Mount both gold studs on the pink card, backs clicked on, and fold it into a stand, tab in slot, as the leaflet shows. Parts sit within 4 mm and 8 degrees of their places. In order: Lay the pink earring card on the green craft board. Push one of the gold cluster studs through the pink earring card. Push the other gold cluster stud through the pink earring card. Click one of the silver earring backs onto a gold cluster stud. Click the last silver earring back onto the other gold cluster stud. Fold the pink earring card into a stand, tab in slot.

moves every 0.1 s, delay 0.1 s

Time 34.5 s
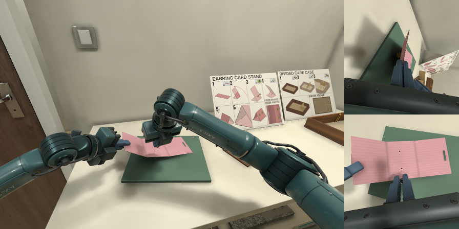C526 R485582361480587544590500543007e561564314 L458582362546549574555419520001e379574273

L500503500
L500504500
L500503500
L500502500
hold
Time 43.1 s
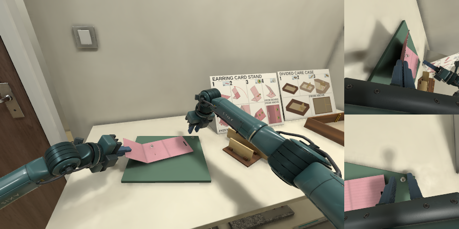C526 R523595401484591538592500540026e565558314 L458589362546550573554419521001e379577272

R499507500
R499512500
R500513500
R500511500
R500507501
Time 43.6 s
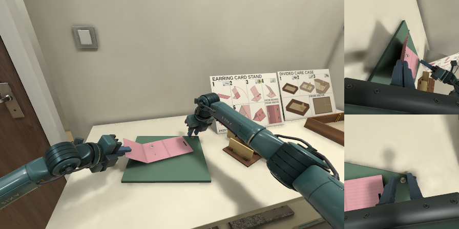C526 R523600401484591538592500540026e565561314 L458589362546550573554419521001e379577272

hold
hold
hold
R500500500500500500474
hold
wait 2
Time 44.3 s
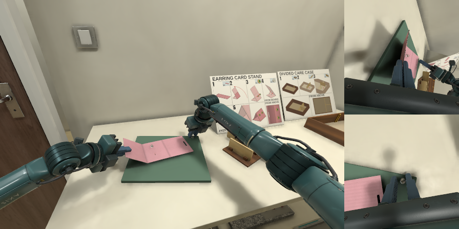C526 R523601402484591538592500540015e565561314 L458589362546550573554419521001e379577272

hold
hold
R500497499
R499492498
R493485494
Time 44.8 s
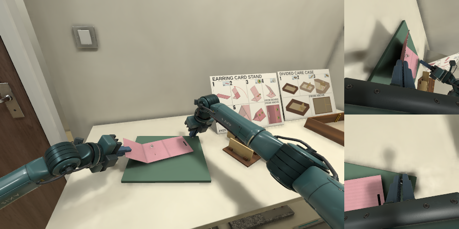C526 R523600401484591538592500540007e565561314 L458589362546550573554419521001e379577272

R484481488
R475482481500499500500e499501500
R467487474e496505500
R462493470499499500500e493506500
R460497469e490506500
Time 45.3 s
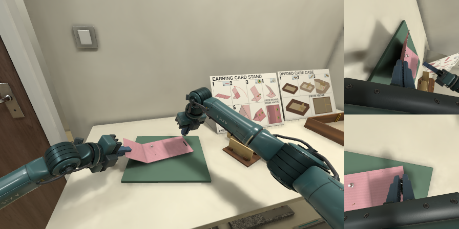C526 R510592392483591538591500540007e565561314 L458589362546550573554419521001e379577272

R460500469
R461501470500499500500
R462502470
R463503472499499500500
R470505477499499500500
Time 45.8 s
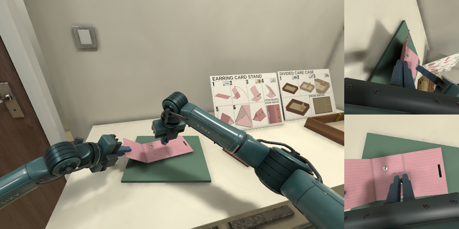C526 R489591375483591538591500541007e559564314 L458589362546550573554419521001e379577272

R480508484
R489508491
R496506497
R499504500
hold
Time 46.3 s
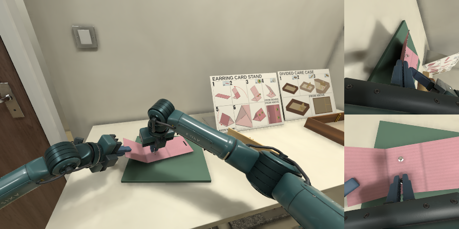C526 R481595369482591538591500542007e553566313 L458589362546550573554419521001e379577272

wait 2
R501501500
R501502500
R501504500
R501505500
R501505500
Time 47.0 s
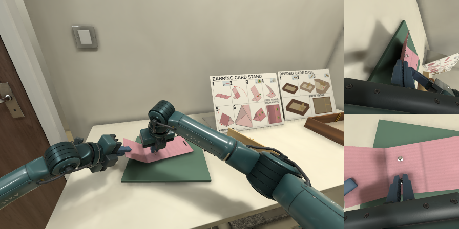C526 R481596369482591538591500542007e554567313 L458589362546550573554419521001e379577272

R501504500
hold
hold
hold
R500503500
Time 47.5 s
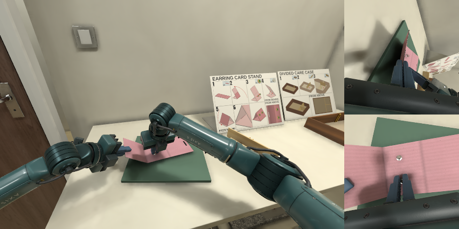C526 R481598369482591538591500542007e554567313 L458589362546550573554419521001e379577272

R500506500
R500507500
R500510500
R500513500
R500514500
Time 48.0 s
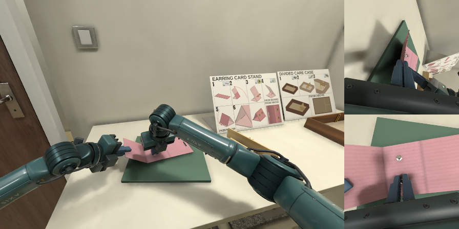C526 R481598369482590539591500542007e555568313 L458589362546550573555419521001e379577272

hold
R500512500
R500508500
R500503500
R500498500
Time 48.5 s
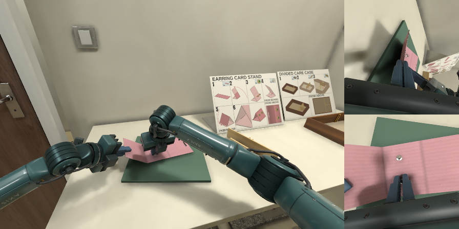C526 R481599370482590539591500542007e555568313 L458589362546550573554419521001e379577272

R500495500
R500495500
hold
hold
hold
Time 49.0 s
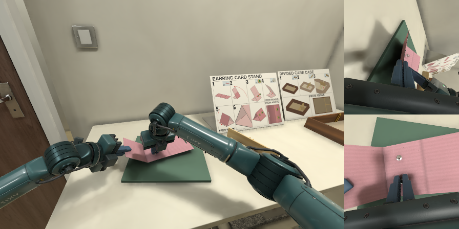C526 R481597369483591538591500542007e554567313 L458588362547550573554419521001e379577272

R500498500500500500523
hold
hold
R500501500
hold
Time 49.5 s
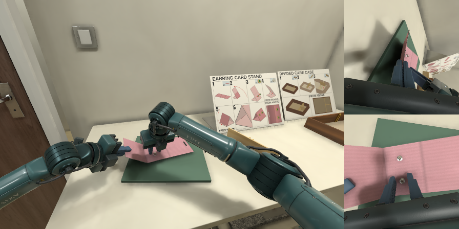C526 R481597369483591538591500542030e554567313 L458589362546550573554419521001e379577272

hold
R501498498501499500500
R502493495502498499500
R505488487505494498500
R509483476509489495500e520501499
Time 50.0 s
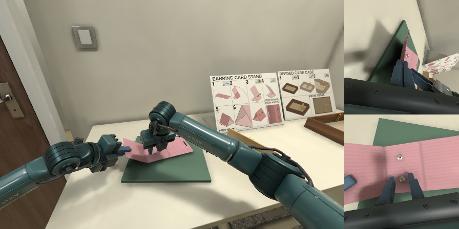C526 R482595367483590539590498544030e555566313 L458589362546550573554419521001e379577272

R512481471513484493500e525501498 L500496500
R513479474515481492500 L500489500
R512475485515479492500 L500476501499498500500
R510469500514477493500 L501462501497495499500e503486515
R508467509513476493500 L503454501493489498500e508481525
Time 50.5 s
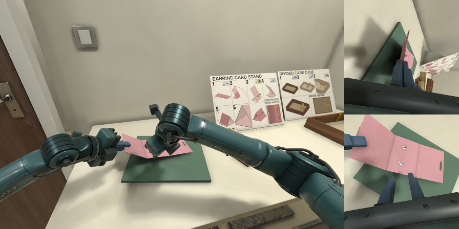C526 R488580357476579556565470570030e571563312 L458579362544552574553419525001e380573275

R508466512513476493500 L505452501489483498500
R507466513514477493500 L506454501487479497500
R507467513513478494500 L506456500487478497500
R506472510511482495500 L505463500489481497500
R504481507508488496500 L503475500492487498500
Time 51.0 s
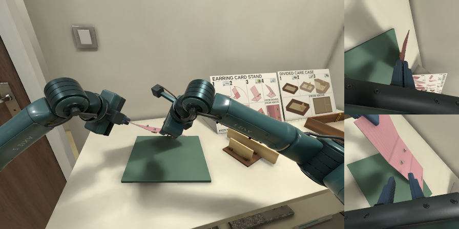C526 R492564363462570560530448580030e579555312 L461556362523565572536425556001e391563292

R501490503504493498500 L501487500495493499500
R500496501
hold
R500500500
hold
hold
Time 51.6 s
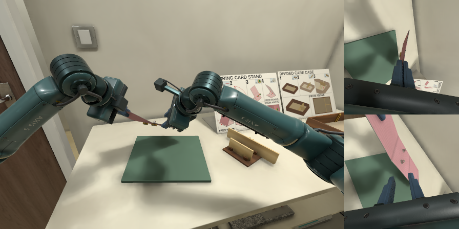C526 R493560364458568560522443579030e581553311 L461552362517569570530429563001e397557299

R499502501503500499500
R498504501507500498500
R496506502513501497500
R494507503517502497500
R492508504518501497500
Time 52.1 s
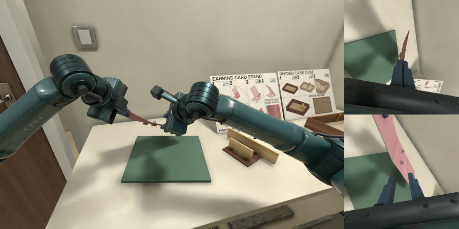C526 R491562365462558572520429568030e581555311 L461552362517569570530429563001e397557299

R491508505516501497500
R491506506510501498500
R491505506505500499500
R491504507
R492503507
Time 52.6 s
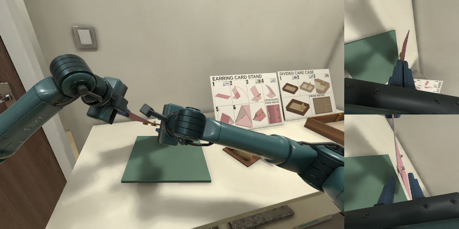C526 R487565368464546581518418554030e579559311 L461552362517569570530429563001e397557299

R495502506
R497501503
R498500501
hold
hold
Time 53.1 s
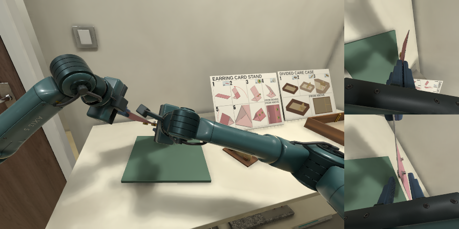C526 R484566370464546581518418554030e576559312 L461552362517569570530429563001e397557299

hold
hold
R500500500500500500470
hold
hold
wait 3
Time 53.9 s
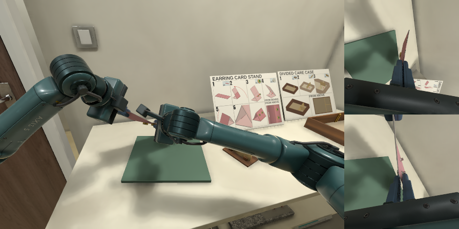C526 R484566370464546581518418554001e576559312 L461552362517569570530429563001e397557299

hold
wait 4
L500500500501499500529
hold
L500500500500500500500
hold
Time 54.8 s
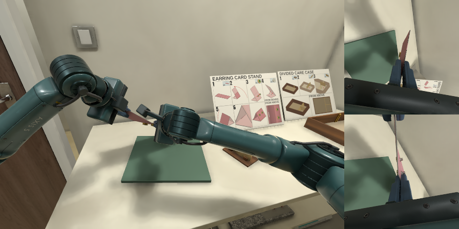C526 R484566370464546581518418554001e576559312 L461552362517569570530428563015e397558298

hold
hold
hold
L499500500497501500500
L499501501492504501500
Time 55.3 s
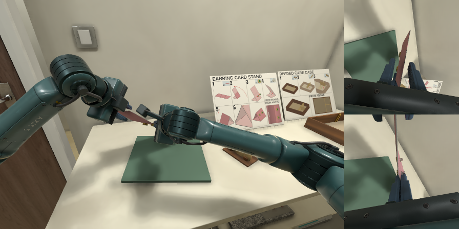C526 R484566370464546581517418554001e576559312 L461552362517570570530429564030e397557299

L498501501486508501500
L497501501481510502500
L496501501478512502500e510476509
L496500500476513502500e508468507
Re500498500 L495499500476514502500e511463506
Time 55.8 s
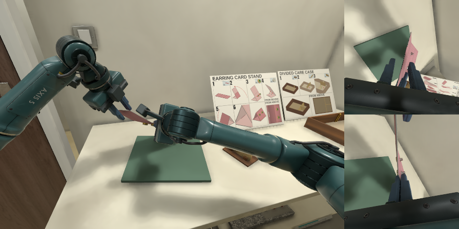C526 R484566370464546581517418554001e576559312 L460552363525588540544453576030e400550302

L494499500476513502500e516463507
L494499500477512502500e523467508
L494497500479511502500e528470508
L495497500484508502500e527479507
L497498500491505501500e518487505
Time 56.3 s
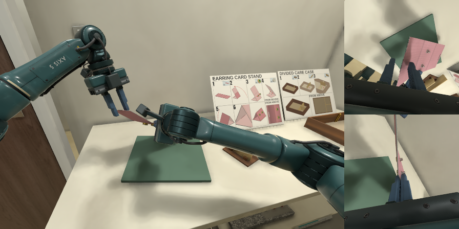C526 R484566370464546581518418554001e576558312 L457551363525596491565490575030e414530307

R500501500 L498500500496502500500
hold
hold
hold
L502499501499500500470
L503498502498499500500
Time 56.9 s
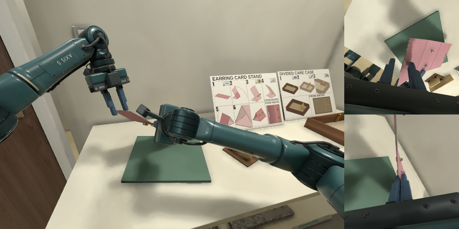C526 R484566370464546581517418554001e576559312 L456551363525596487567493574030e417529307

hold
hold
hold
hold
hold
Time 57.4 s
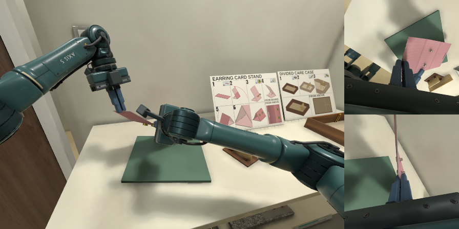C526 R484567370464546581517418555001e576559312 L457550363525596486566494575003e418528308

hold
hold
hold
hold
hold
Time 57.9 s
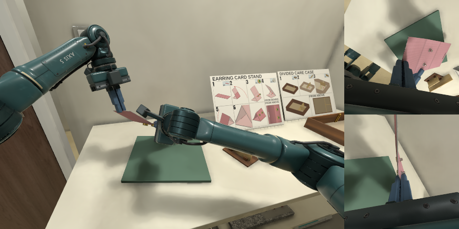C526 R484567370464546581517418555001e576559312 L457550363525596486566494575003e418528308

hold
hold
hold
hold
L500500500499501500527
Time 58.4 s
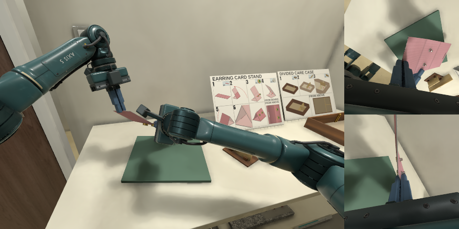C526 R484566370464546581517418554001e576559312 L457550363525596486566494575003e418528308

hold
L500501500500500501500
hold
L500500500
hold
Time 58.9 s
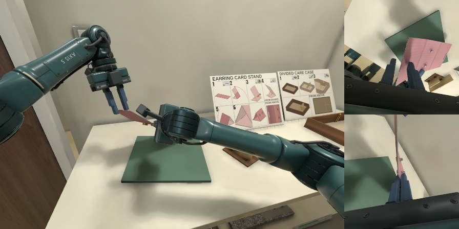C526 R484566370464546581517418554001e576559312 L457550364525596485566494575030e418528308

R501501501 L500498499e498496498
R505504504 L495491496e494490495
R510508506 L491485493e492487494
R510513501501497503500 L493489495e494491495
R506517492502493507500 L498496498
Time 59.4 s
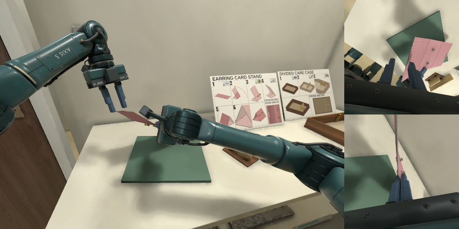C526 R486568372464546581517418554001e578560311 L455547362525596486566494575030e416524306

R497517475502489511500
R487514460502485514500
R482512455500485516500
R484511460497487516500
R490508475490491514500
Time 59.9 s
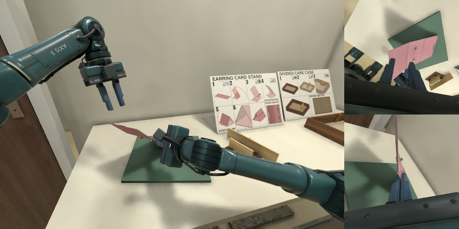C526 R483576356439533572523421557001e589573303 L455546361525596485566494575030e416523306

R496504489482495513500
R499502499477498512500e506492501
R501503503475499511500
R502504506474500511500
R503505507473500511500 L501500500
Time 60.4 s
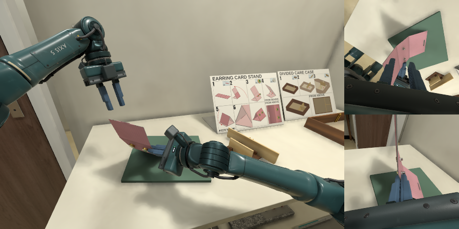C526 R481579350424538553535456583001e593573300 L455546361525596485566494575030e416523306

R503507508473500511500 L504505502503498502500
R504509509474500511500 L509511503506495505500e492497496
R504512509474500511500 L515519506511491509500
R504513510474500510500 L522525508515488513500
R504514510475499510500 L527530508518487515500
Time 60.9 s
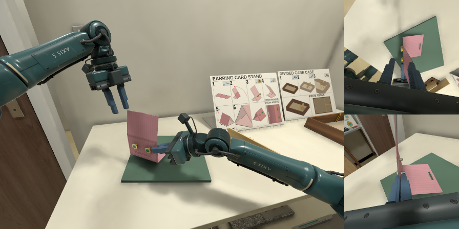C526 R483584355415542532539509592001e593573300 L460552363515599499559491580030e413523305

R504513509477500510500 L527530509519486515500
R503511506482500508500 L524528511516488512500
R502507504489500505500 L521526513513491509500
R501503503495500502500 L516524517508494506500
L511521520
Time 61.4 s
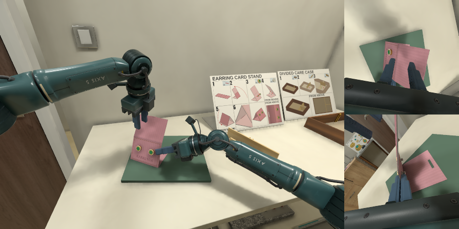C526 R484590359409538519535543583001e590578299 L472567368491596527544480587030e419524307

L509518522
L509516524
L510514525
L511514523
L509517517
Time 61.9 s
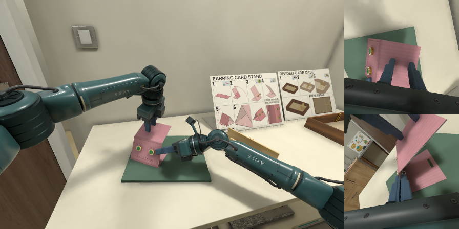C526 R484590359409538519535544583001e590578299 L479577382488595528543479588030e436531311

L506520511
L502517504
L500512500
L500506499
hold
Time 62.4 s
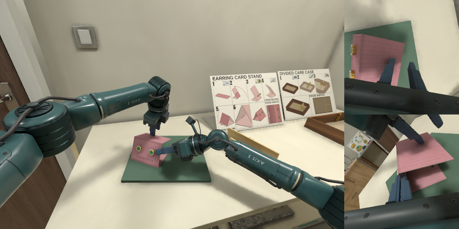C526 R484590359409538519535544583001e590578299 L481585386488595529543479588030e439535312

hold
hold
L499501499
L499503498
L499505497
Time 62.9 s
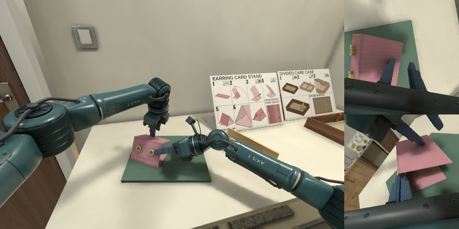C526 R484590359409538518535544583001e590578299 L481586385488595529543479588030e439535312

L499507496
L499509494
L499509493
L499508493
L499507493
